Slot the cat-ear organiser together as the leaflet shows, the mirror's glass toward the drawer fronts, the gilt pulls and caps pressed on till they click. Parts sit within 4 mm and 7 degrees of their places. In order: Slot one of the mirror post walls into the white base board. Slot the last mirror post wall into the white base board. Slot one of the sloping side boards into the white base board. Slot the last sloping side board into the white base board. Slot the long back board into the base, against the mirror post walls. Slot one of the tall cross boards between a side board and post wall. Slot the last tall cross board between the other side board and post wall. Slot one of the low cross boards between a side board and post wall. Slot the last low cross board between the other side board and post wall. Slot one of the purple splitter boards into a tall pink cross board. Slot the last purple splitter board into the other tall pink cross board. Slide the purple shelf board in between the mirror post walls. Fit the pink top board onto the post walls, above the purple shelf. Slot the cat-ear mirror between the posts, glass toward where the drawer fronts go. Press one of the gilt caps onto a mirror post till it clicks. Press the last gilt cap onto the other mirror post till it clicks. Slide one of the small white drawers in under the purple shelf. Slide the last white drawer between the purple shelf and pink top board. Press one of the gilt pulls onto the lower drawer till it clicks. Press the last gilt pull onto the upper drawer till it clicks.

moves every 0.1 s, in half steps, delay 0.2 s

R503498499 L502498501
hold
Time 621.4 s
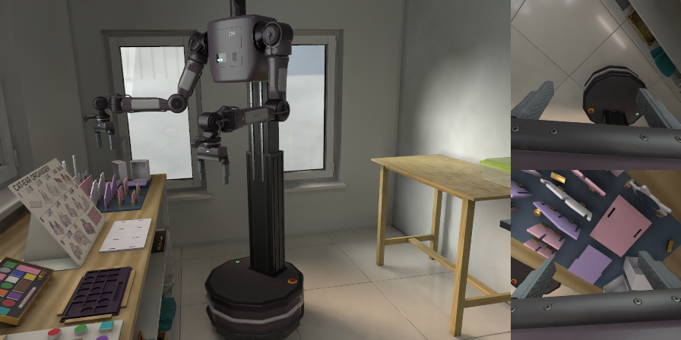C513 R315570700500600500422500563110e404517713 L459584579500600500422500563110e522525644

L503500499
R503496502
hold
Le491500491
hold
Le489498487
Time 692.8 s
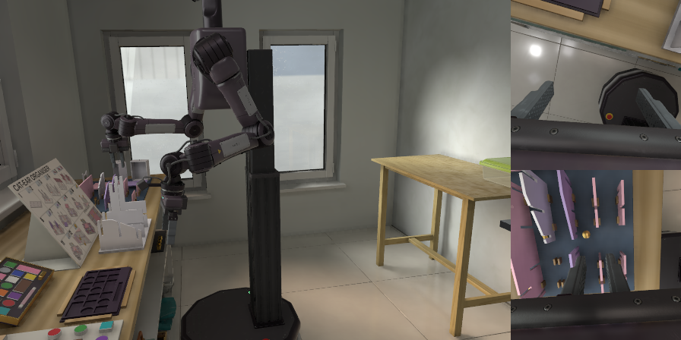C513 R343585660497598520598500518026e425543680 L431606507484599494466500594110e501540564

hold
R485504505
R464508513
R443514519
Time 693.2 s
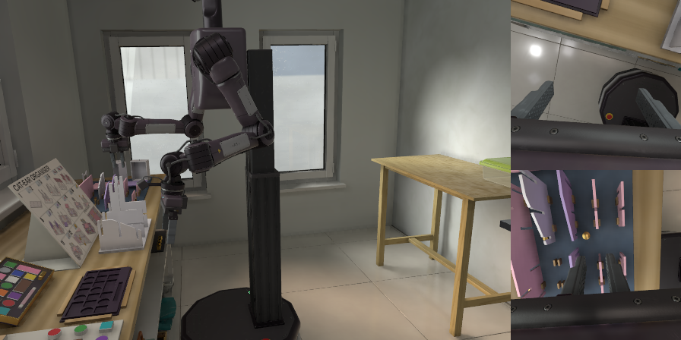C513 R343585661497598520598500518026e425543679 L431606507484599494466500594110e501540565

R428518524500498500500
R420520526
R418520527
R430528523
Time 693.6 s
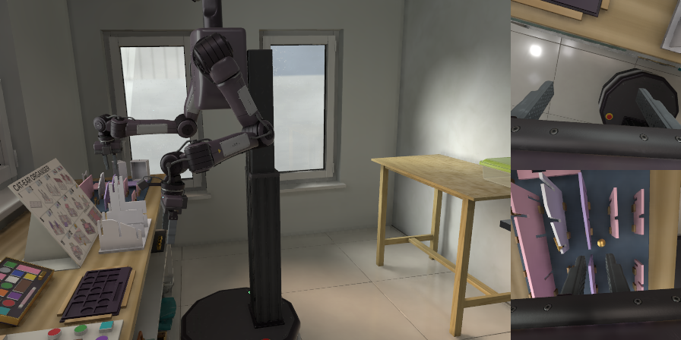C513 R329589665497598520598499518026e414540671 L431606507484599494466500594110e501540564

R449534518
R474534510
R492528502
R502518499
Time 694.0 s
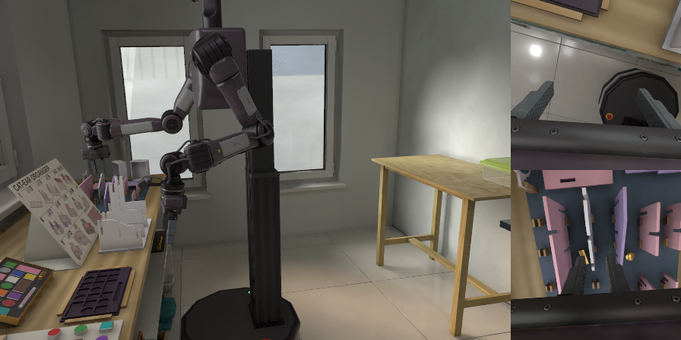C513 R315596670498598520598499518026e404534664 L431606507484599494466500594110e501540565

R502510501
hold
hold
hold
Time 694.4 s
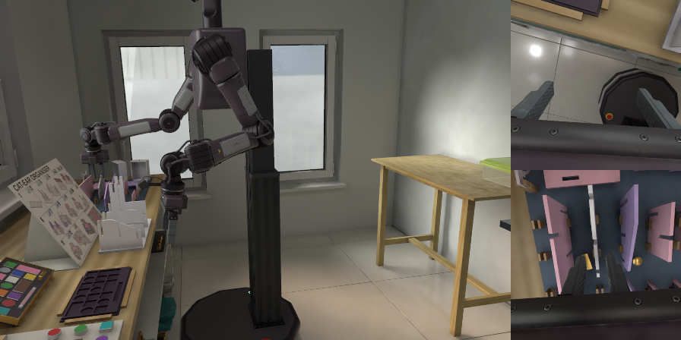C513 R314600670497598520598499518026e404534663 L431606507484599494466500594110e501540565

R503512503
R504526505
R503530503
R502530499
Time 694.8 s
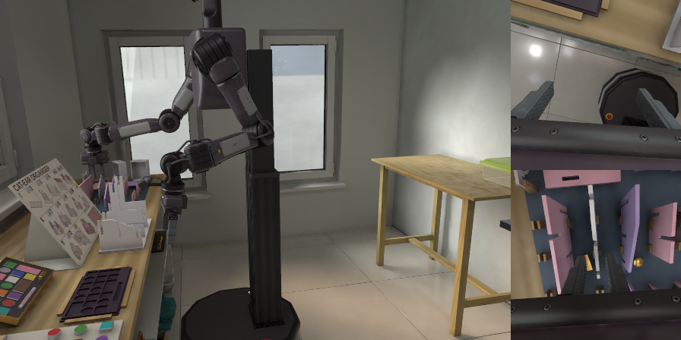C513 R315602671497598520598499518026e404534663 L431606507484599494466500594110e501540565

R502530499
R502526501501502502500
R502514501
hold
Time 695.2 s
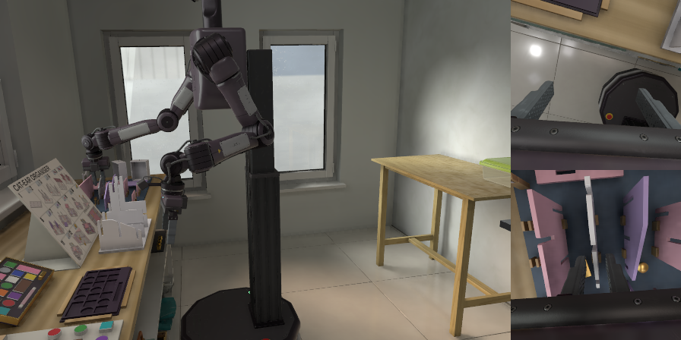C513 R314609671497598520598499518026e403533661 L431606507484599494466500594110e501540565

hold
R502496499500500500474
hold
hold
hold
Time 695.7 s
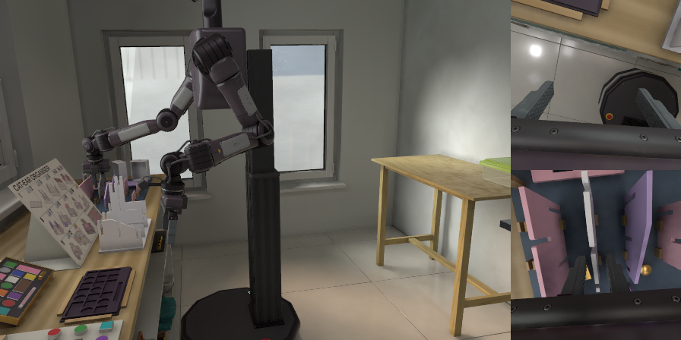C513 R314610671497598521598500517026e403533661 L431606507484599494466500594110e501540565

R502498501
hold
R502496501
R502482501
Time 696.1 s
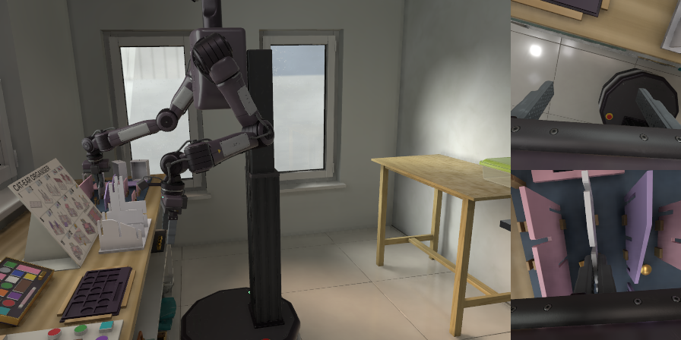C513 R314610671497598521598500517004e403533661 L431606507484599494466500594110e501540565

R502464499
R502454499
R502454501
R502470501
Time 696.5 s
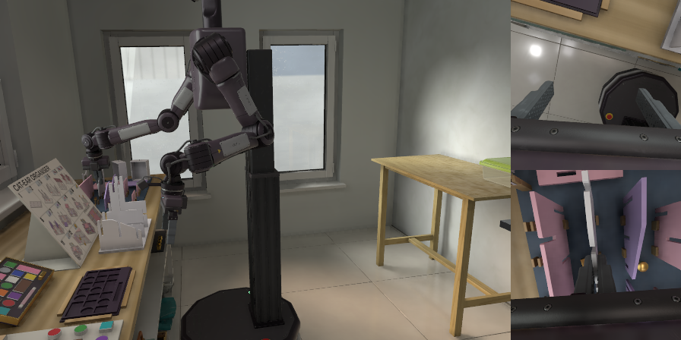C513 R314604670496598521598500517004e404534662 L431606507484599494466500594110e501540565

hold
hold
R502476499
R502450499
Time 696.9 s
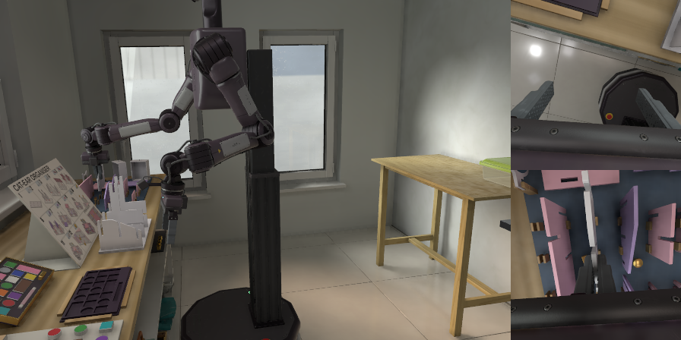C513 R314600671497598521598500517004e404534663 L431606507484599494466500594110e501540565

R502428501
R504412501
R502402501
R505400496499498498500
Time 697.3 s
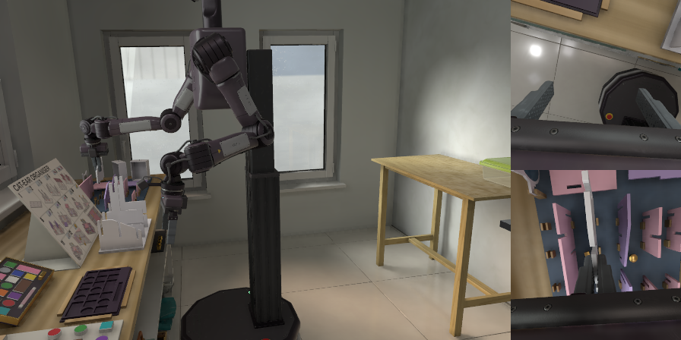C513 R314588670496598521598500517004e405534666 L431606507484599494466500594110e501540565

R518408482499488498500
R533426465500478500500
R548468446500470500500
R561510431499462498500
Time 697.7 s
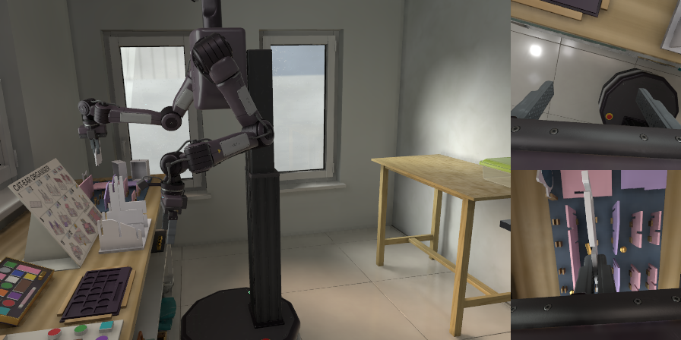C513 R318567667494598520597500526004e405533675 L431606507484599494466500594110e501540565

R563534426499458498500
R562540429500458500500
R562542429500460500500
R562542429500460500500
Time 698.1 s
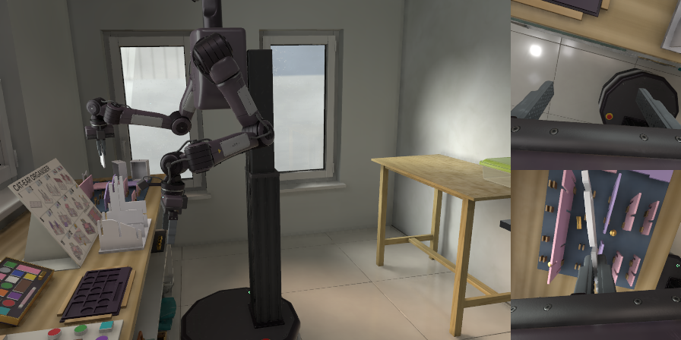C513 R331572651489598518584500554004e416540675 L431606507484599494466500594110e501540565

R562542429500460500500
R562542429500460500500
R562542429498460501500
R562542429498460501500
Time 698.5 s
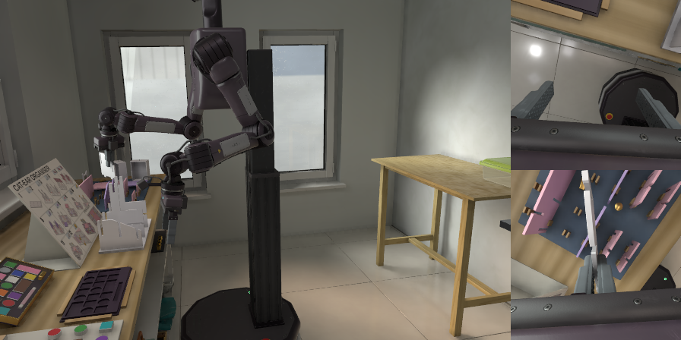C513 R344581635484598514564500577004e427545674 L431606507484599494466500594110e501540565

R563542431500460500500
R563542431499458498500
R562540429499458498500
R564540428500460500500
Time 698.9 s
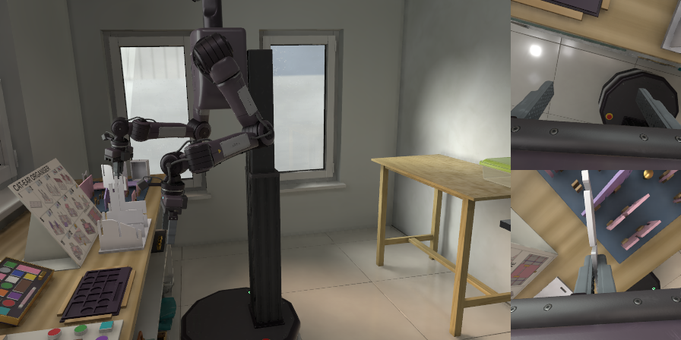C513 R358591620481598508537500593004e436547672 L431606507484599494466500594110e501540564

R565542430498460501500
R563542431498460501500
R561540431498462501500
R556536437500464500500
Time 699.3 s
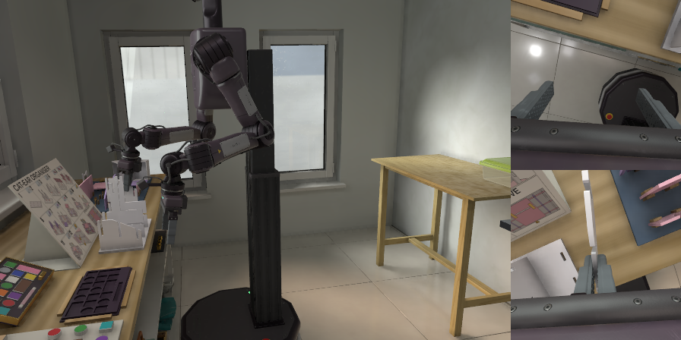C513 R371600604479598502507500600004e441548671 L431606507484599494466500594110e501540564

R544528453500472500500
R530518468500480500500
R519510482498488499500
R512504490498494499500
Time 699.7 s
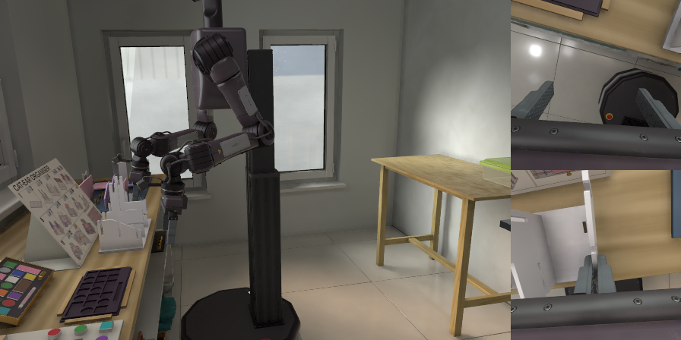C513 R381607592479598498485499599004e442548669 L431606507484599494466500594110e501540564

R507502496
hold
hold
hold
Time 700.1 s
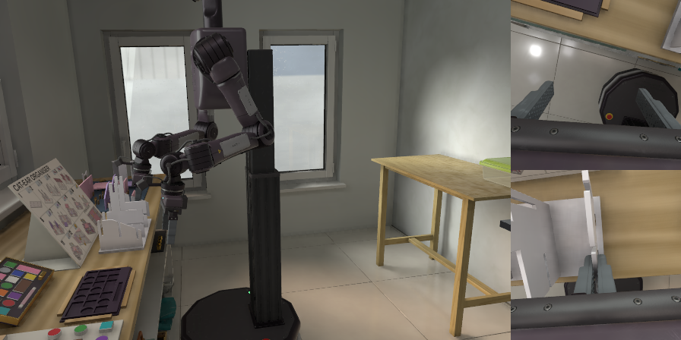C513 R383608591480598496482500598004e443548668 L431606507484599494466500594110e501540564

hold
hold
R501498504
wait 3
R501502502
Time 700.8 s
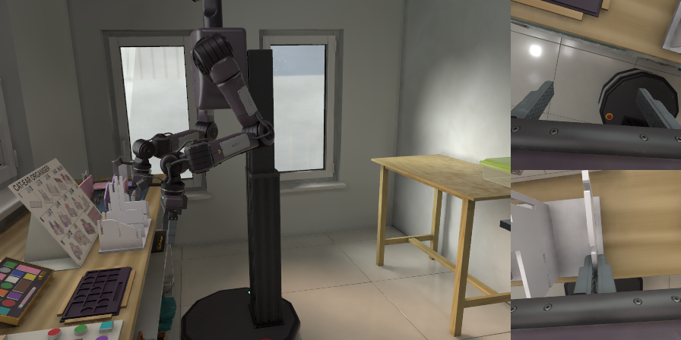C513 R382608591480598496483500598004e443548668 L431606507484599494466500594110e501540564

R501506502
R501506502
R501506502
R501506502
R501504502
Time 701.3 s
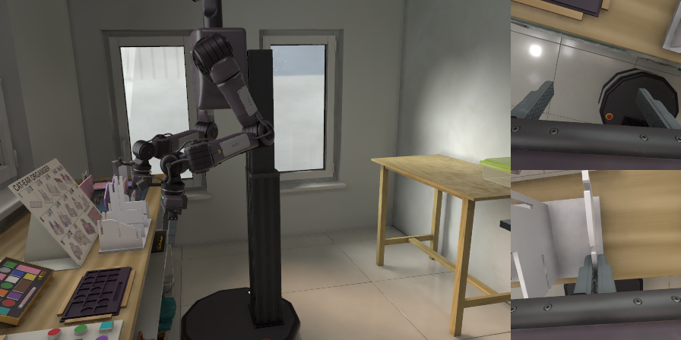C513 R382609591480598496483500598004e443548668 L431606507484599494466500594110e501540564

R502504501
R502504501
R502506501
R501506502
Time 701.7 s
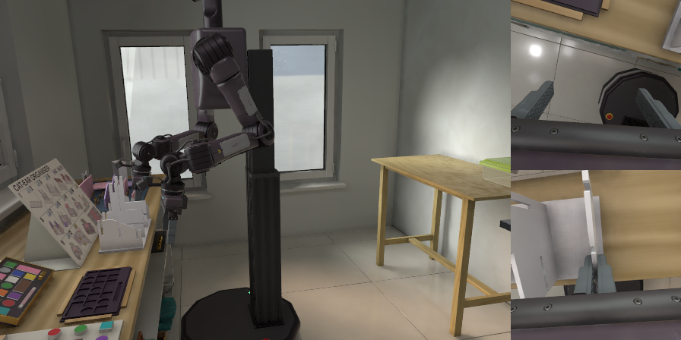C513 R382610591480598496483500599004e443548668 L431606507484599494466500594110e501540564

hold
R501506504
hold
hold
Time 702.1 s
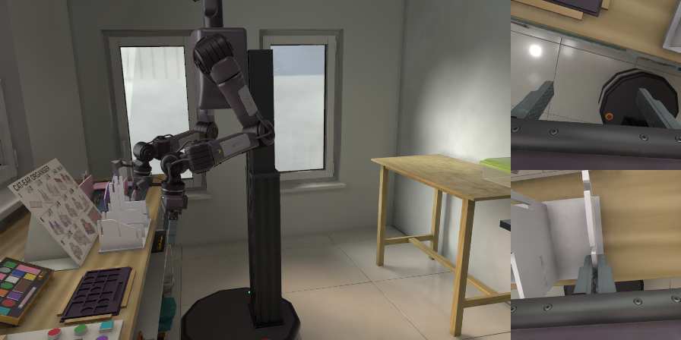C513 R382610591479598496483500599004e443548668 L431606507484599494466500594110e501540564

R500504500
R502504499500500500500
R501504498
R501502496
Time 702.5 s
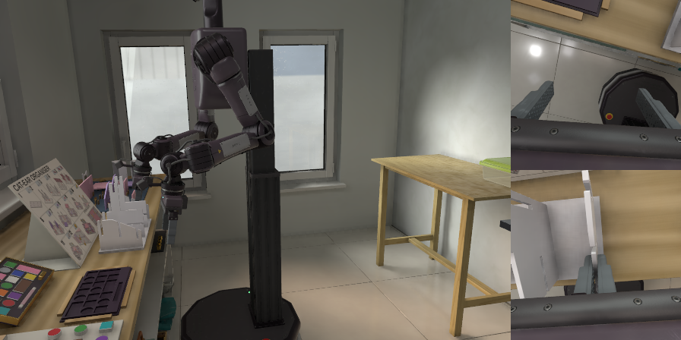C513 R382610591479598496483500599004e442548668 L431606507484599494466500594110e501540564

R501502496
R503502495
R502504499
R502504501
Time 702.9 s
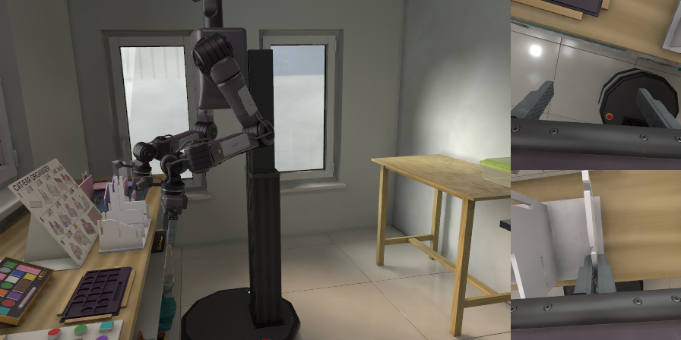C513 R382610591479598497483500599004e442548668 L431606507484599494466500594110e501540564

hold
R501504502
hold
hold
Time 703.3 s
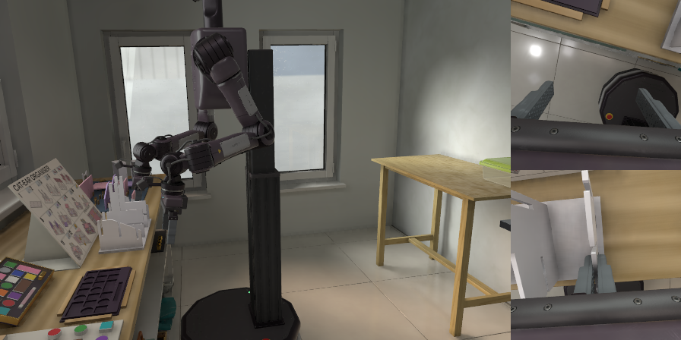C513 R382610591479598496483500598004e442548668 L431606507484599494466500594110e501540564

hold
R501502502500502500500
hold
R501502502500504500500
R501502502500502500500
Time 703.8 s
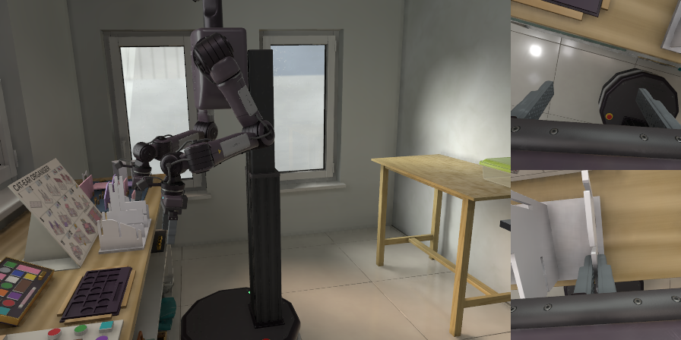C513 R382610591479598496483500599004e442548668 L431606507484599494466500594110e501540564

R501502502498498501500
R501502502498496501500
R501502502500496500500
hold
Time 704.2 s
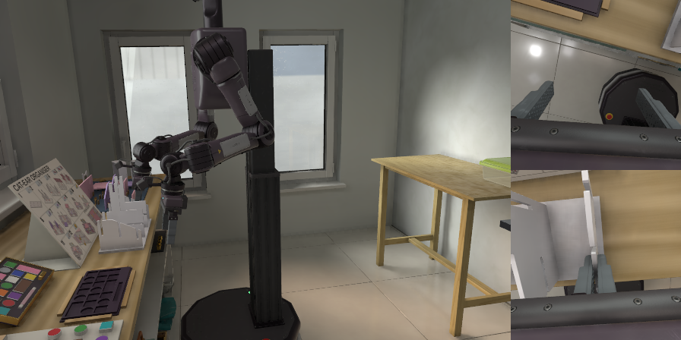C513 R382610591479598496482500598004e443548668 L431606507484599494466500594110e501540564

R501504502500498500500
hold
R501506502500500500500
R501506502500502500500
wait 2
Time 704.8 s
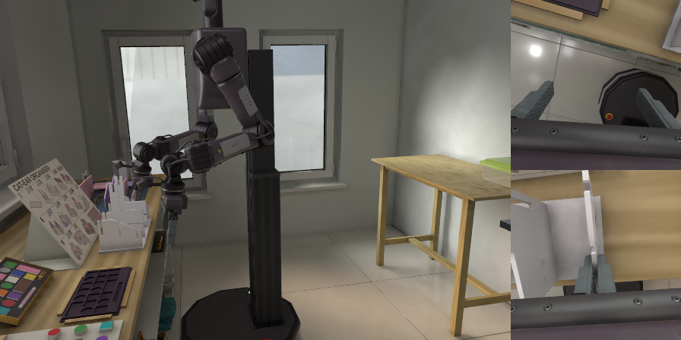C513 R382610591479598496482500598004e442548668 L431606507484599494466500594110e501540564

hold
R501504504
R501506504
R501510504
R501506502
R501504502
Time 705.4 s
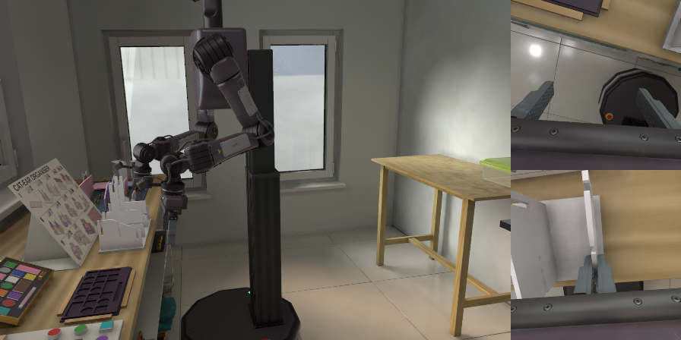C513 R382612591480598496482500598004e443548667 L431606507484599494466500594110e501540564

hold
hold
hold
R501502502
R501500502500500500510
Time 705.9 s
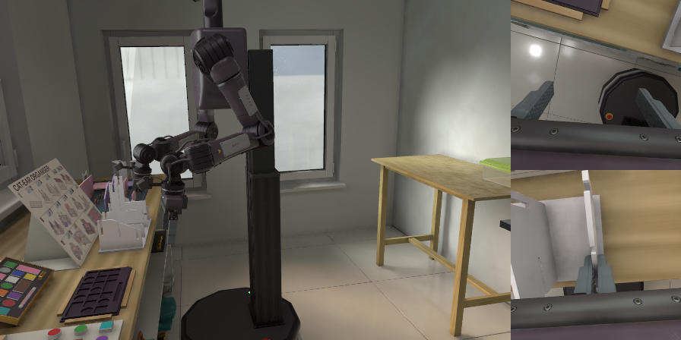C513 R382612591479598496483500598004e443548667 L431606507484599494466500594110e501540564

R501500502500500500504
hold
hold
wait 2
R502498501500500500519
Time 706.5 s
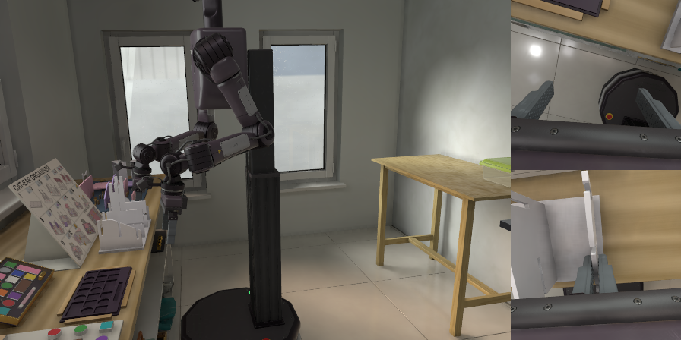C513 R382612591479598496483500598007e443548667 L431606507484599494466500594110e501540564

hold
R501498502
hold
hold
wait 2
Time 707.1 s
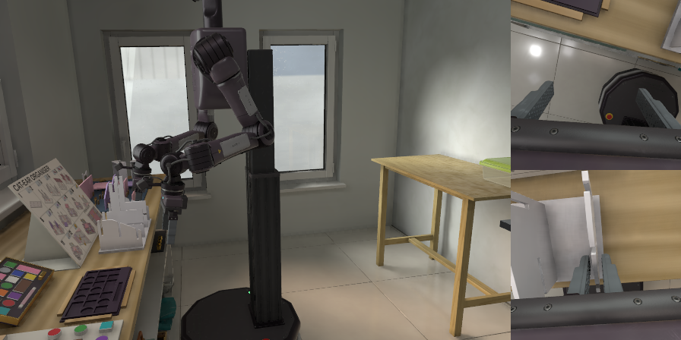C513 R382612591480598497483500598026e443548667 L431606507484599494466500594110e501540564

hold
R502480501
R502458501
R501438502
R501430502
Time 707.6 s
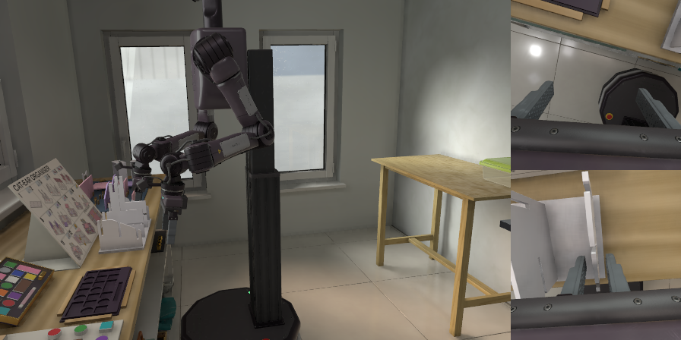C513 R382609591479598496483500598026e442548668 L431606507484599494466500594110e501540564

R501438502
R501454502
R502474501
hold
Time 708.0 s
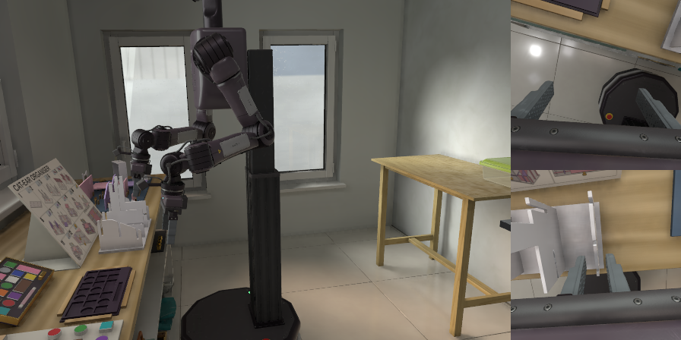C513 R382595591479598496482500598026e439548670 L431606507484599494466500594110e501540564

hold
R501500502
B500500501
B500496511
B499489529
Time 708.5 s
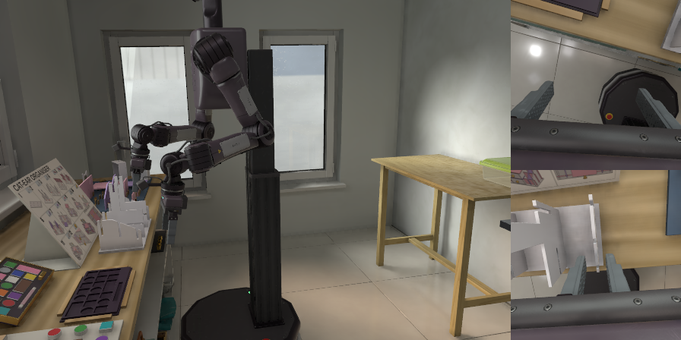C513 R382594591480598497483500598026e439548670 L431606507484599494466500594110e501540564

B498483545
B498481551
B499482547
B499487534
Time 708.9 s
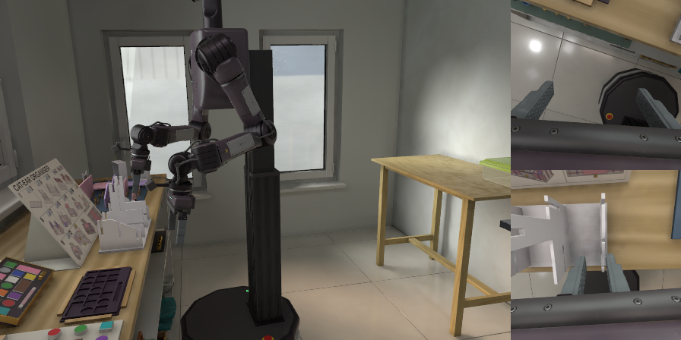C513 R384594587480598495473500596026e431548672 L441606508485599493457500590110e506540574

B500494515
hold
hold
hold
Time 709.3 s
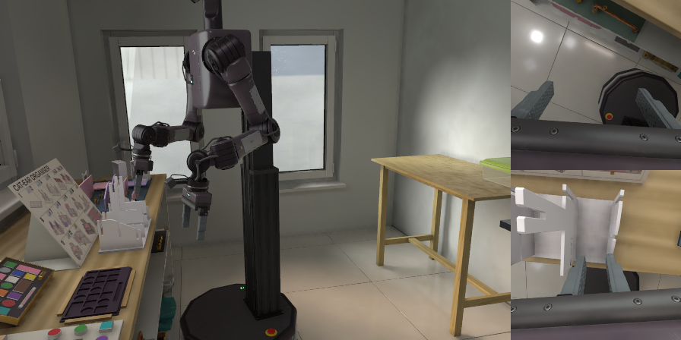C513 R385594585481598493465500594026e427548672 L449606511485599491449500586110e507540579

hold
hold
hold
hold
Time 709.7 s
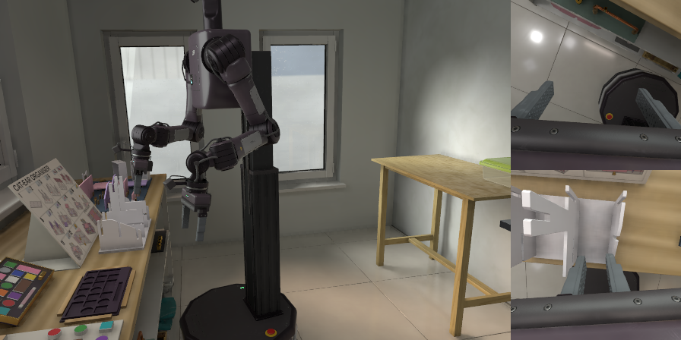C513 R385594584480598493465500594026e427548672 L449606510485599491450500586110e507540579

hold
R486498516500492500500
R467498532502484500500
R449500548504476498500
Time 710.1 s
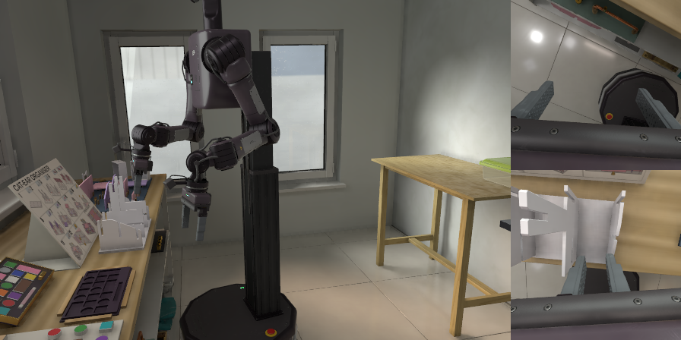C513 R385594584480598493465500594026e427548672 L449606510485599491450500586110e507540579

R436500558504468498500
R429500567506464497500
R427500569506464497500
R425502569506464497500
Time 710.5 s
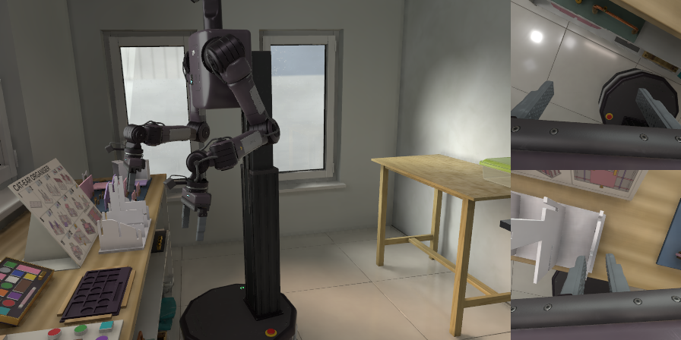C513 R373594595484598492446498584026e436548671 L449606510485599491450500586110e507540579

R425502569506464497500
R425500569506464497500
R425500569506464497500
R425500569506464499500
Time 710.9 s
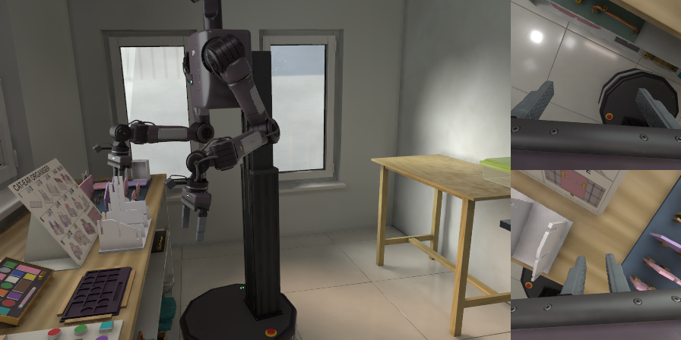C513 R356594610489599492425497566026e437549663 L449606510485599491450500586110e507540579

R425498569504464500500
R425498569506464497500
R425500569506464497500
R425500569506464497500
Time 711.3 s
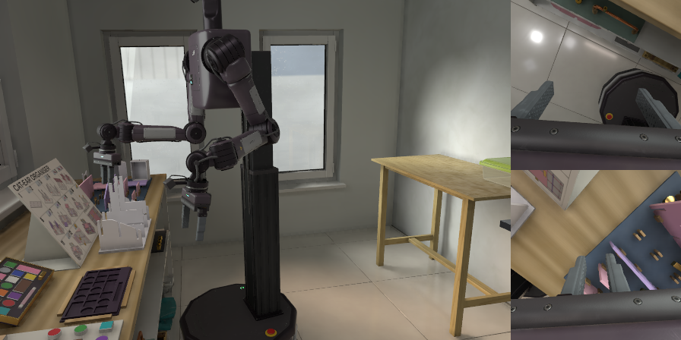C513 R339594625493600493410497543026e426547657 L449606510485599491450500586110e507540579

R425500569506462497500
R425498569506464499500
R425498569504464500500
R429498567504466498500
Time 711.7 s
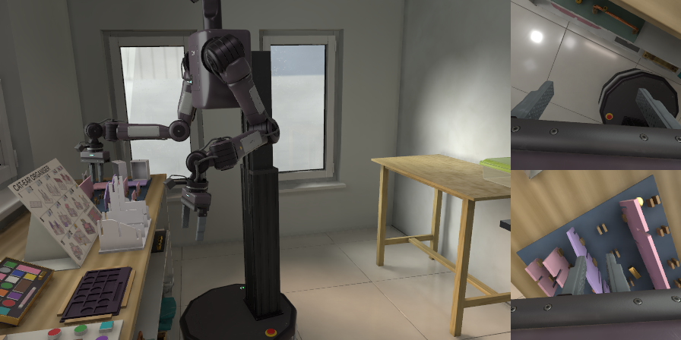C513 R322595640497600496401498515026e409543659 L449606510485599491450500586110e507540579

R435498562506468497500
R449498548504476500500
R468498534502484502500
R482498520502490502500
